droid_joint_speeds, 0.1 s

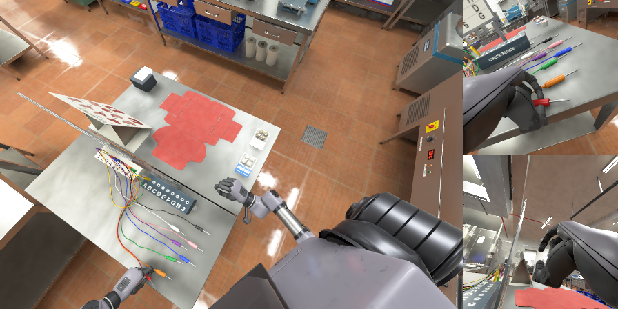R joints -33 -3 106 137 -45 -118, 333 -34 175, 73 63 -28, 44 -10 89, 8, tips 15 30 108, 22 63 109, 5 43 74, -11 40 66, -27 38 60. L joints -29 50 91 96 -58 -77, 204 431 -4, -19 -13 -97, -54 84 -1, 4, tips 14 -33 108, 22 -57 110, 5 -45 63, -12 -43 55, -28 -40 51. Torso joints 577. Base. Head -34 69. Camera 206 -32 861, 30 -20 -93, -57 -82 0

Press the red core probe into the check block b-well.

[0.00, 0.00, 0.00, 0.00, 0.00, 0.00, 0.91, 0.000, 0.000, 0.000, 0.000, 0.000, 0.000, 0.000, 0.000, 0.000, 0.000, 0.000, 0.000, 0.000, 0.000, 0.000, 0.00, 0.00, 0.00, 0.00, 0.00, 0.00, 0.95, -0.003, 0.013, 0.003, 0.001, -0.012, 0.004, 0.000, 0.000, 0.000, 0.000, 0.000, 0.000, 0.000, 0.000, 0.000, 0.000, 0.000, 0.000, 0.00, 0.00, 0.00]
